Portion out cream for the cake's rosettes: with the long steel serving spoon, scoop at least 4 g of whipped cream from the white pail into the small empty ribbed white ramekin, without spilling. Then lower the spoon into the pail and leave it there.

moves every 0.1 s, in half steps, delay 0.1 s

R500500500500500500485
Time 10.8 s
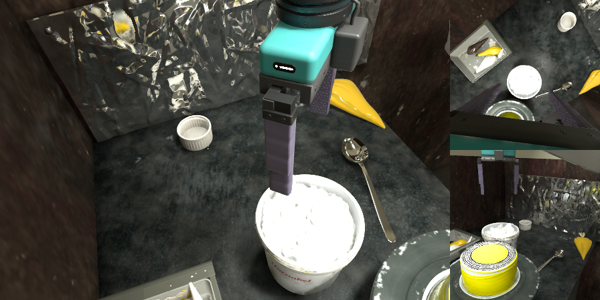C549 R515580318500600500547500588128e538518324

R500510503501498504500
R501526507506494511466
R519544521507478515500
R544558536506456513474
R565560553503440510500
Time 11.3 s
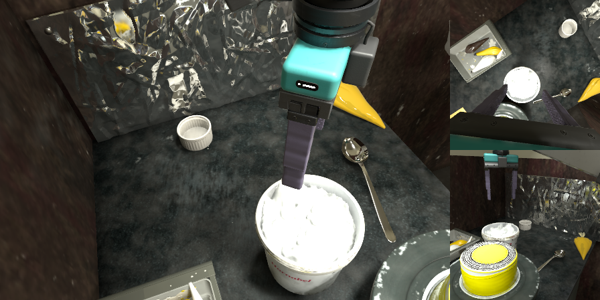C549 R518586321492600503536500593085e544522324

R576556557502432506490
R578554556501430502500
R576556554500428497493
R570560552502428496500
R561568548502428496494
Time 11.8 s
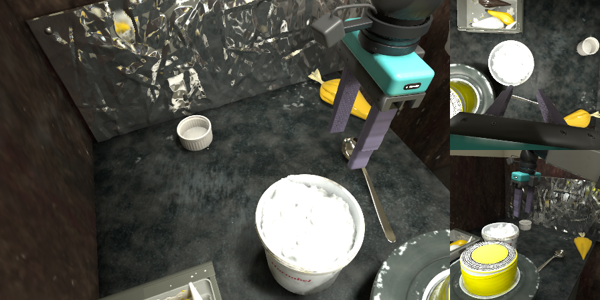C549 R537602336489599497476500597065e567537340

R556574545503430495500
R551580541503430495495
R546584542505428493500
R542590540506428495496
R538592539508430494500
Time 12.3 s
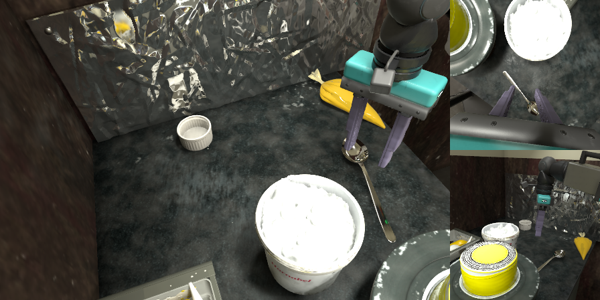C549 R551622347496600495422500563050e578554352

R536596535509430495500
R531596532509430498500
R529596530509432498497
R524580527507444499500
R515556519506462501500
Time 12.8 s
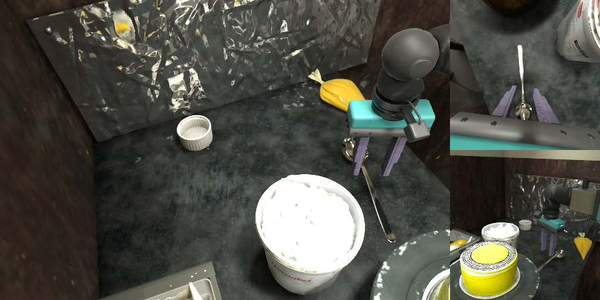C549 R559647356500600501400500506047e584575356

R507528509503480500500
R502510503503492500500
hold
hold
R500500500
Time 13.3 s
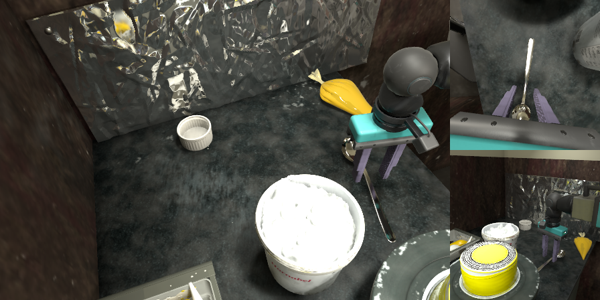C549 R561653357499600504400500492047e586582356

R500506497
R500514497499498498500
R501522494
R499526493500498500500
R499524493
R499518496500498500500
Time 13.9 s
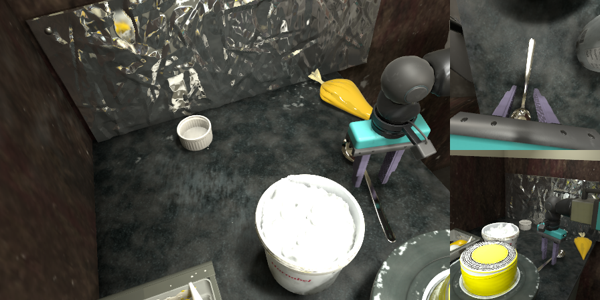C549 R561657356500600503400500491047e586585356

R500510497
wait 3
R500500500500500500460
R500500500500500500460
R500500500500500500460
hold
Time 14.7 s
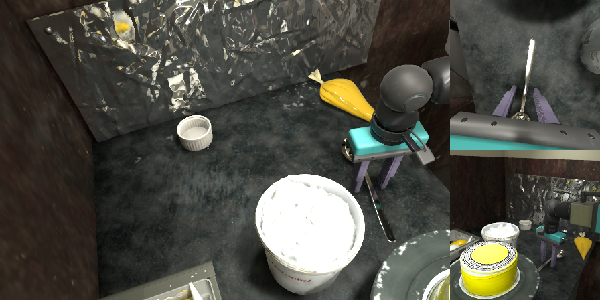C549 R561660356500600503400500491047e586587355

hold
R500498500500500500472
hold
hold
hold
R500488500
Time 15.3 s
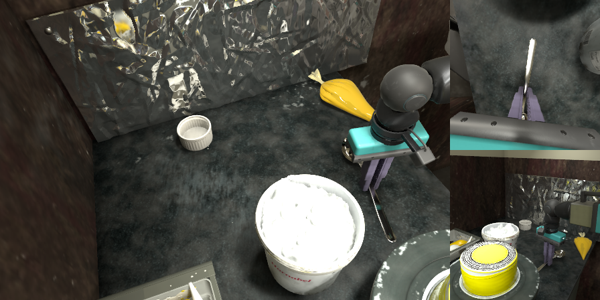C549 R561660356500600503400500490010e586587355

R498474501
R497452500498502501500
R493432495497504500500
R486416488494510499500
R475408484490518500500
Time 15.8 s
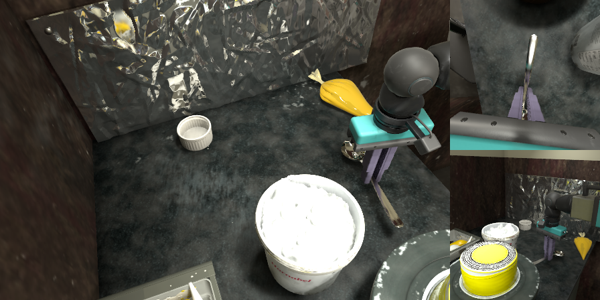C549 R560650355500600502400500492011e585579355

R465398479484524500500
R459392474482530499500
R454390471480532501500
R448390467478534505500
R445392462475536507500
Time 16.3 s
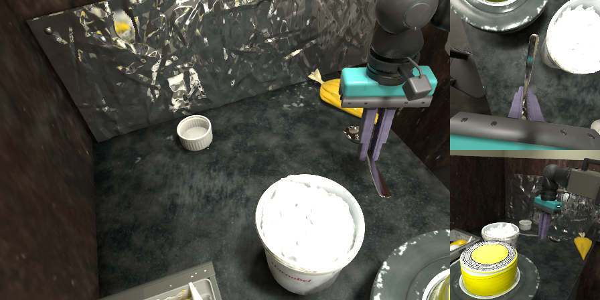C549 R551624349499599489401500514010e577557358

R439396459473536508500
R432404450470536511500
R424410443470538514500
R418422432467540519500
R415436422465540523500
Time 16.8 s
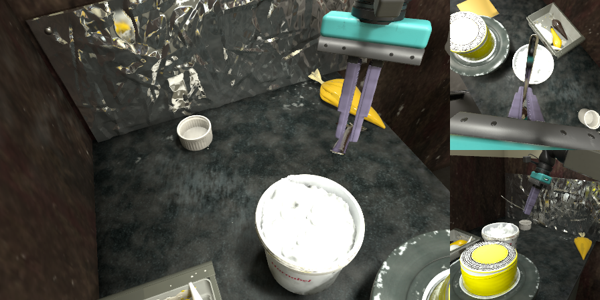C549 R535597337484593468411500546010e570538360

R412456412466538527500
R411474404467536529500
R416494404468532531500
R426504410472528530500
R446508433481520525500
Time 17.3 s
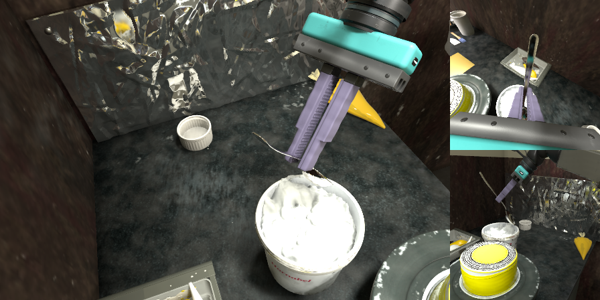C549 R512587314451574453431501573010e570541350

R467506455488514517500
R485504478
hold
hold
hold
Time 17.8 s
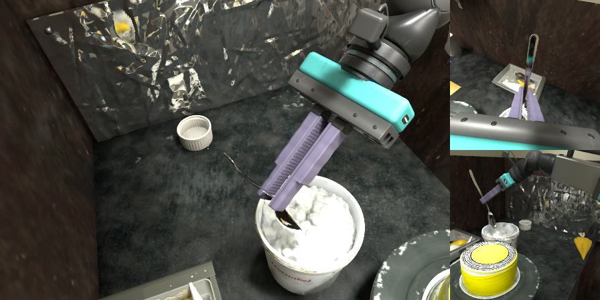C549 R504588304437562452440500580010e572550341

R508488507
R517474518503498498500
R538462539508490491500
R559462558512482486500
R577482574518472481500
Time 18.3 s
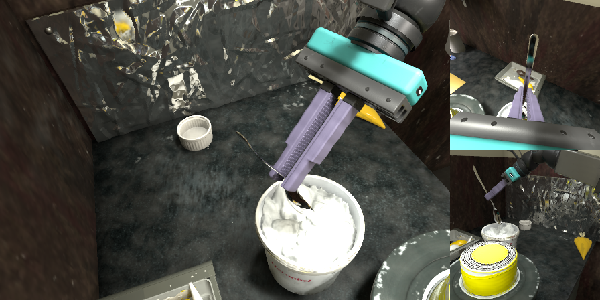C549 R509583309442566452436500577010e574544345

R586510582521464478500
R587536584525458477500
R584552584527456479500
R582562581529454482500
R581570579530454484500
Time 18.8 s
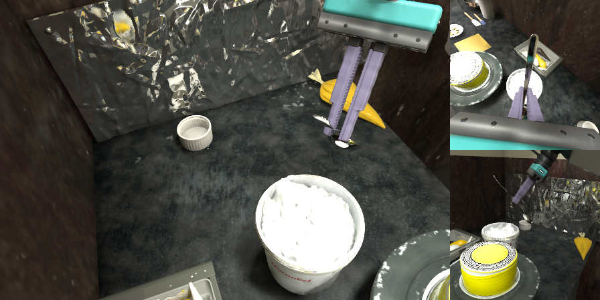C549 R531589330471584453414499551010e575537362

R577576577532456485500
R571582574533460487500
R564588567533464489500
R554592562532468492500
R542598553532474495500
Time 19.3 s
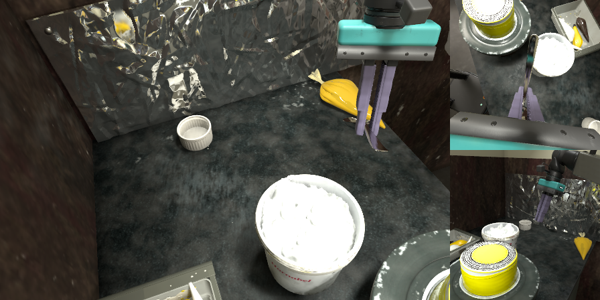C549 R549610349495596472402500517010e577546368

R533602545530480496500
R522604534529486498500
R513604526526490500500
R506594521521494501500
R504580515517496499500
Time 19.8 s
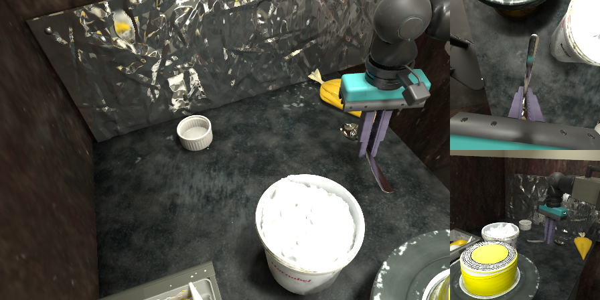C549 R556637359500600496400500503010e580566362

R502558509510498500500
R498542504506500501500
R500532503
R500530500
R500530500
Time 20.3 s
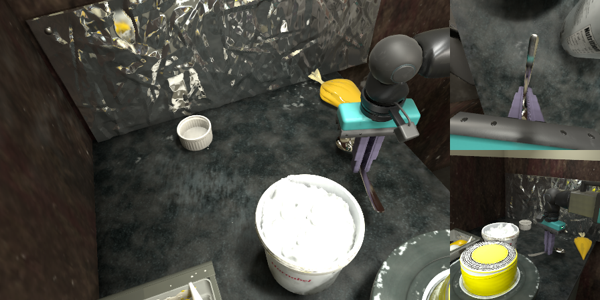C549 R556650361500600503400500501010e581579359

R500530500
R500530500
R500530500
R500522500
R500514500500500500521
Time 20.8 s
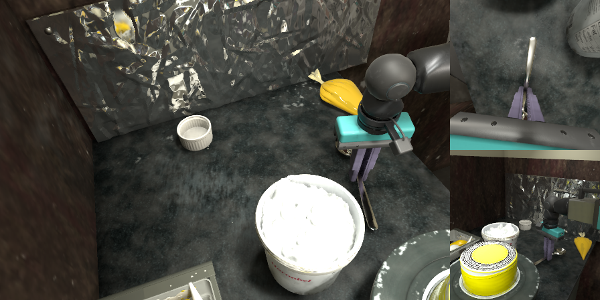C549 R556658360500600504400500502010e581585359

R500506500
R500502500
hold
hold
hold
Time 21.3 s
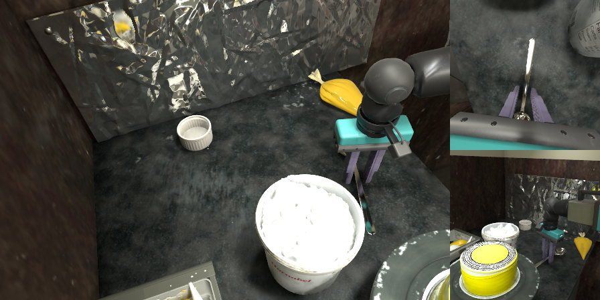C549 R556659360500600504400500502031e581587359

hold
R500500510
R501502520
R500502523
R501502517
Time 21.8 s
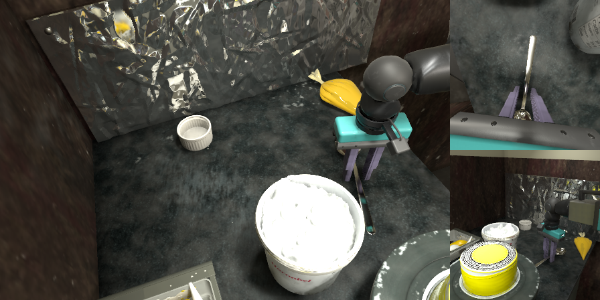C549 R556660363500600504400500502031e581587360

R500500510
R500500503
hold
hold
hold
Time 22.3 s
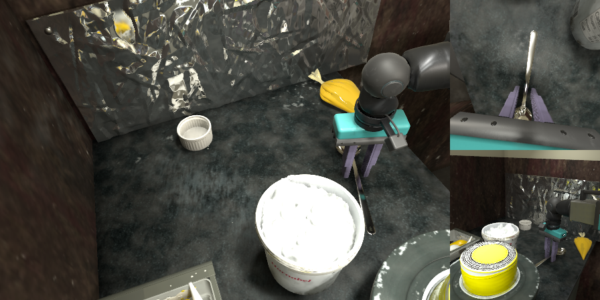C549 R556660365500600504400500502031e581587362

R500500500500500500469
hold
hold
hold
hold
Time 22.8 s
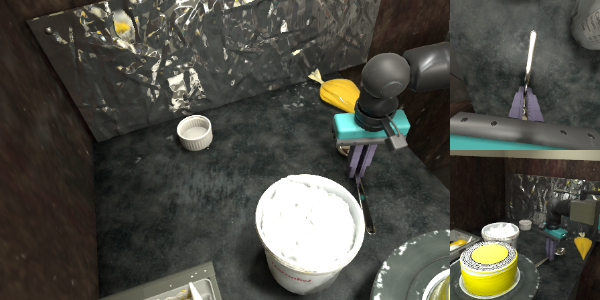C549 R556660365500600504400500502009e581587362

hold
R500492500
R500482500
R499462498
R499440496497502500500
R498422488494504499500
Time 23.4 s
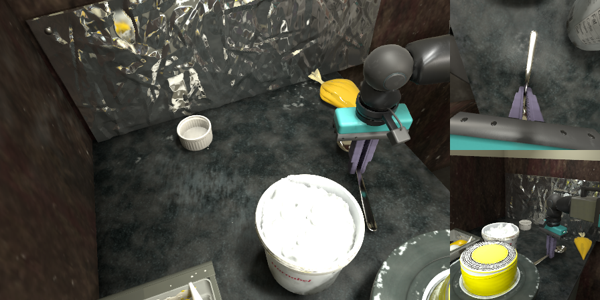C549 R556654364500600503400500502009e581584362

R500410477493506501500
R498400466490510500500
R496390457484514500500
R494386451481516502500
R488388446480520503500
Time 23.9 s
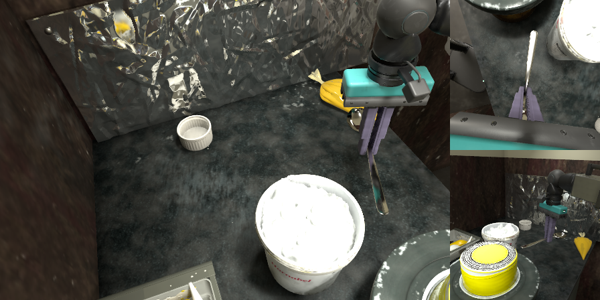C549 R555629357499600494401500511009e581564361

R477392439477522503500
R465396433473524504500
R453404428468528508500
R439414423466532512500
R424428417466536515500
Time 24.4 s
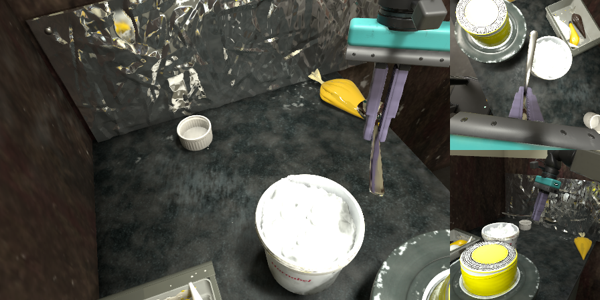C549 R547602339490595472405500533009e578543360

R410444416464538519500
R400462416463540521500
R394480418464542526500
R394494421466542527500
R397504426470540529500
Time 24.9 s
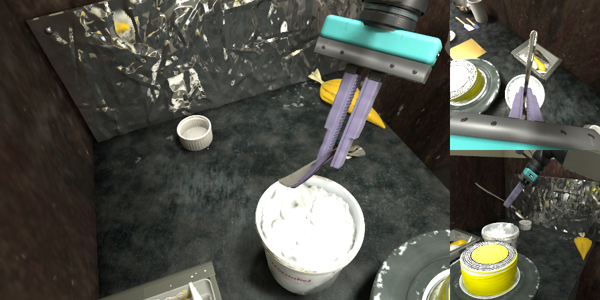C549 R522591318461579452423500564009e574540354

R416506439476534527500
R441508458483526521500
R467506478492516512500
R488502492497506505500
hold
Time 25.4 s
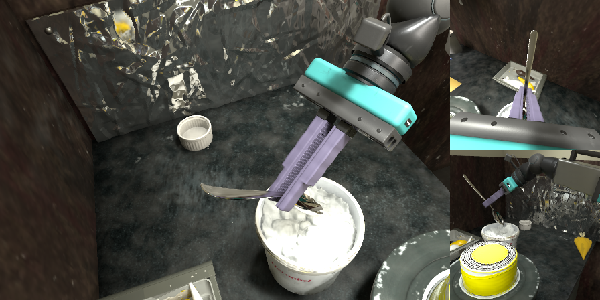C549 R506592305438562452440500580009e574552343

hold
hold
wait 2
R500510500
R498522501
R498542501
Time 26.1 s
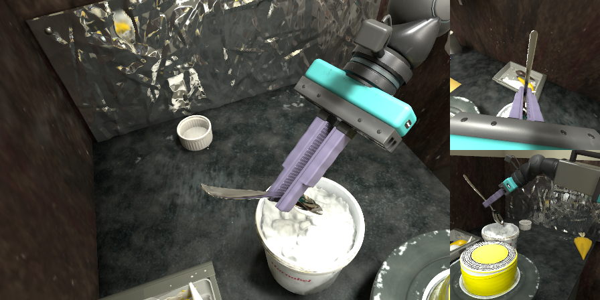C549 R506592306437562452439500580009e574553343

R500556500
R500566500
R501568502
R504568505505500496500
R508564507508500491500
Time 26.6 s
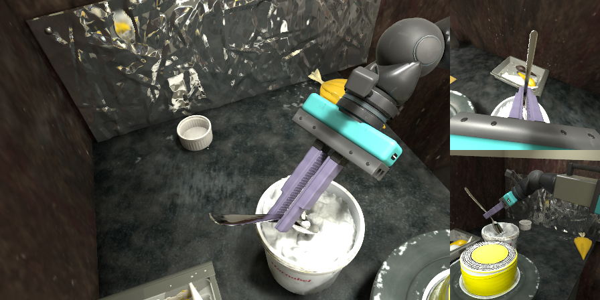C549 R506607306437561452439500580009e574566343

R515554509513500484500
R520540512515500478500
R518514513519500475500
R513488510519500475500
R504458505515500480500
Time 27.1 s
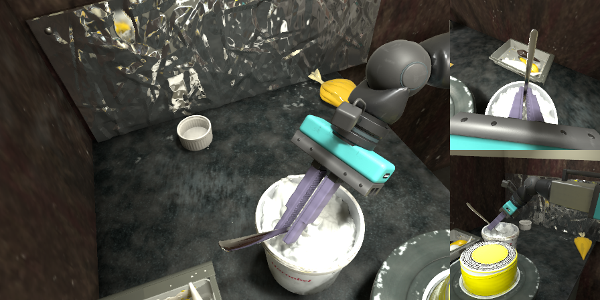C549 R509619308447575460439500579009e571568341

R496440498512500486500
R492432493507500489500
R491430492505500491500
R489432493507500492500
R491438495507500492500
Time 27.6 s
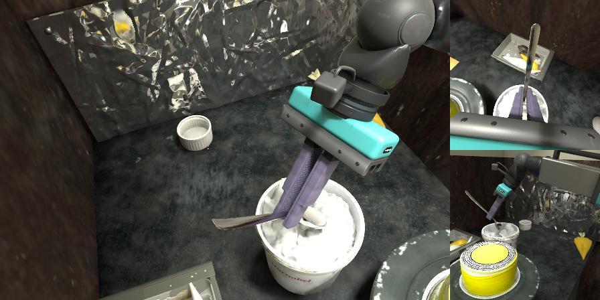C549 R509605308458585468439500580009e562549335

R493454495
R496470495502500496500
R499486498
hold
hold
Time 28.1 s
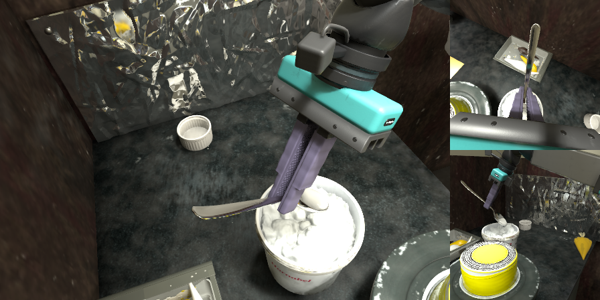C549 R507594307462588471440500580009e557538332

hold
hold
hold
hold
hold
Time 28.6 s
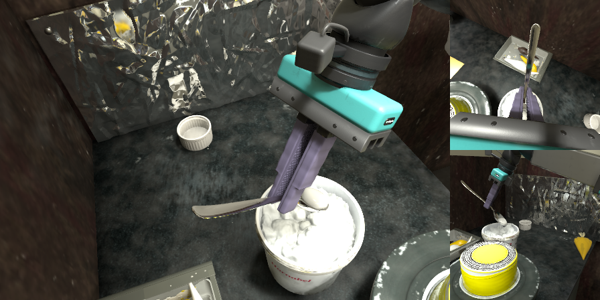C549 R507594307462588471440500580009e558538332

hold
hold
R498498501
R492498512498502501500
R481498525500504503500
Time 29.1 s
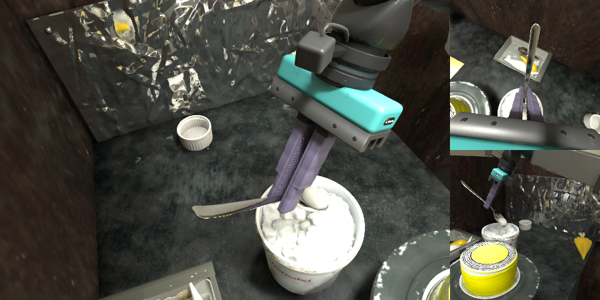C549 R507594307462588471440500580009e557538332

R465496549498508504500
R452494569497510505500
R442492582497512505500
R440492586497514505500
R440492586498514507500
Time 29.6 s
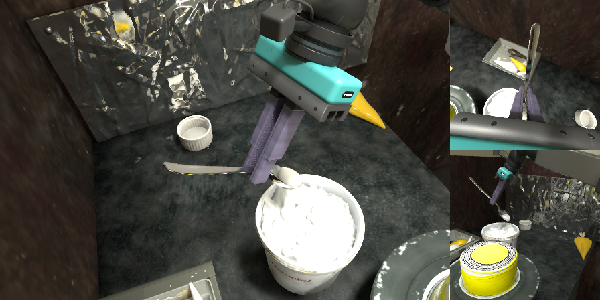C549 R497593320457586472445500584009e552539343

R439494587496514508500
R439494587499514508500
R439496587503516510500
R439498587506516511500
R437502588509516511500
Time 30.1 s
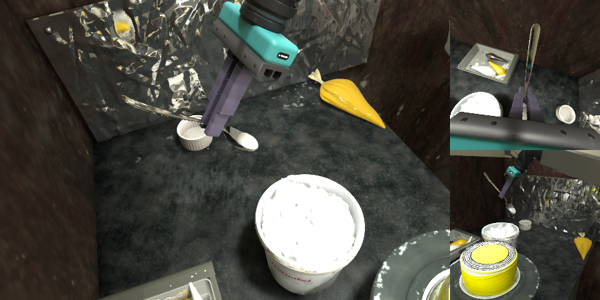C549 R482592343448582477456498590009e542539360

R436510587512514511500
R437518588512514511500
R439526584510514513500
R441532583509514511500
R444538580506514508500
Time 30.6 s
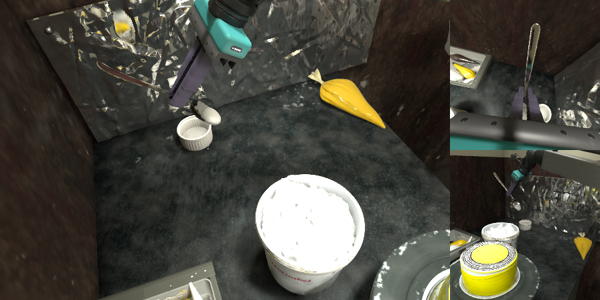C549 R465595366438578491469487594009e533545371

R446544576502512506500
R449550574501512504500
R451558570501512504500
R454560565500510503500
R459560558500510503500
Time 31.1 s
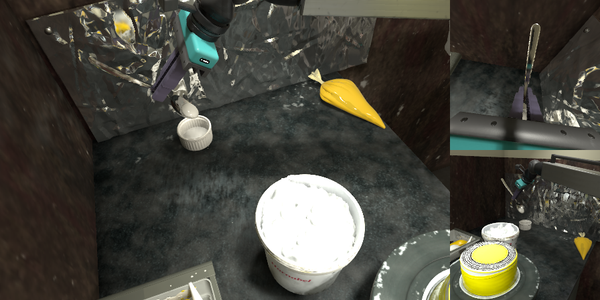C549 R451608385434575500481483597009e522558383

R468544543
R481530528500506500500
R493510513
R498502504
hold
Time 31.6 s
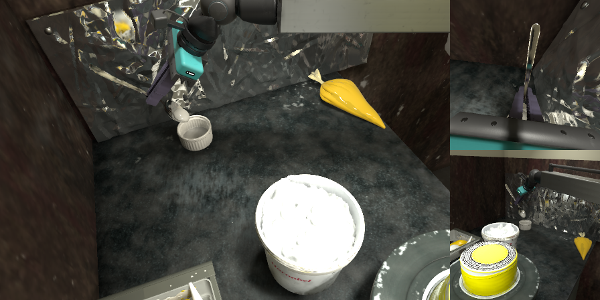C549 R444618395433574503486483598009e515567390

hold
R502500499
hold
hold
hold
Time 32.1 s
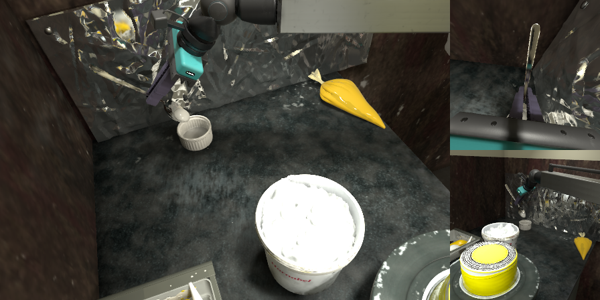C549 R444618395433574503486483598009e515567390

hold
hold
hold
hold
hold
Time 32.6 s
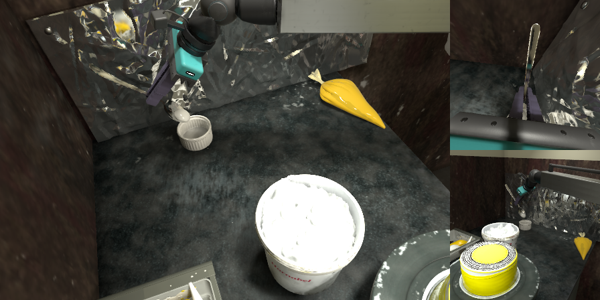C549 R444618395433574503486483598009e515567389

hold
hold
hold
hold
R506496501499498506500
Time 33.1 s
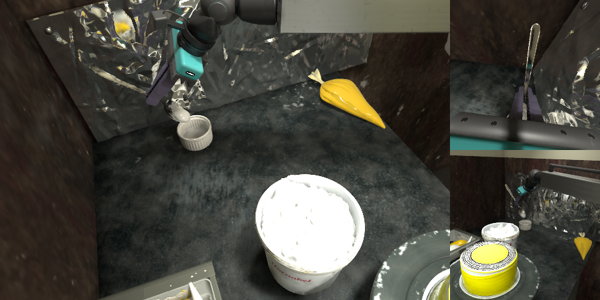C549 R444618395433574503486483598009e515567389

R511494501498496514500
R521492501497494525500
R531492501495494535500
R540490502494494543500
R541492503494492543500
